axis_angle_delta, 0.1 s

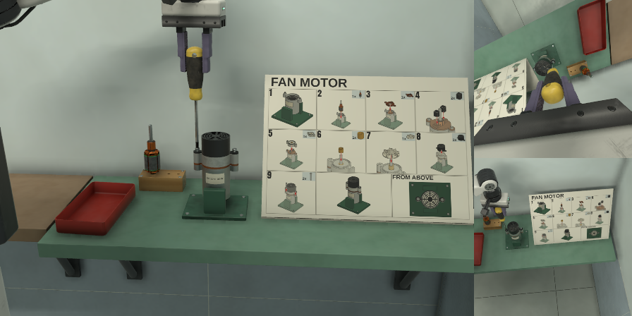R 696 -288 301, 0 0 -100, 15 99 0, 33. Camera -285 -422 472, 94 5 -34, 6 -100 0

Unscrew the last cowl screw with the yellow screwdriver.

position: 0.1 0.0 -0.2; rotation: 0.01 0.00 1.00 30.1; gripper: 2.4
